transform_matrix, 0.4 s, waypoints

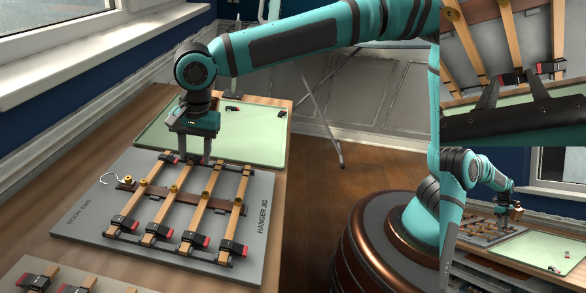R 848 192 56, 0 1 -100, 99 -12 0, 49. Base. Camera 738 764 467, 7 -83 -55, -99 -12 4
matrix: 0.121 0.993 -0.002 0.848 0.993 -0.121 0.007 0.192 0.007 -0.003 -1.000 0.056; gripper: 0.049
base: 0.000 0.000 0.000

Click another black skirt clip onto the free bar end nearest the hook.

matrix: 0.121 0.993 -0.002 0.847 0.993 -0.121 0.007 0.191 0.007 -0.003 -1.000 0.050; gripper: 0.039
